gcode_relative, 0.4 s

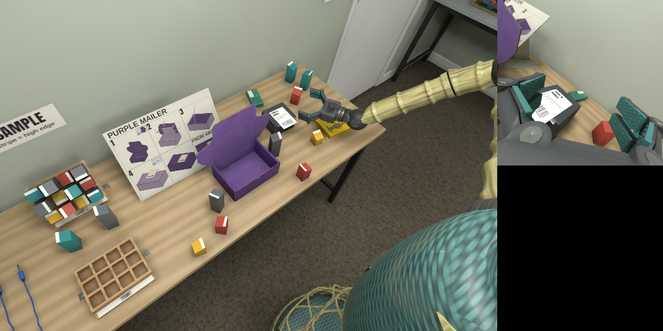R 794 -433 165, 93 35 -12, 37 -90 22, 112. Base. Camera 253 371 1053, 41 -38 -83, -64 -77 4

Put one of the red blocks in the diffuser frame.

G91 G1 X55.5 Y-4.1 Z3.8 A-1.6 B4.9 C0.3 S111.9
